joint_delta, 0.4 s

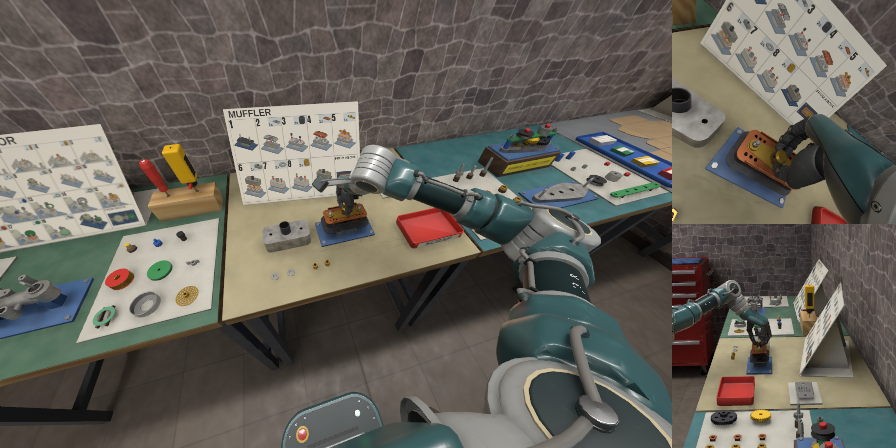R joints 62 55 -61 114 48 -79 55, 558 -178 99, 0 0 -100, 100 -1 0, 14, tips 15 32 124, 23 63 126, 6 61 125, -10 40 64, -21 39 58. Torso joints 689. Base. Head -16 49. Camera 128 -26 548, 63 -18 -75, -28 -96 0

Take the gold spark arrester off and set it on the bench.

R527497516502529469490486t501508498i499495498m500496498r500500496l501500496 B500500500 E500500
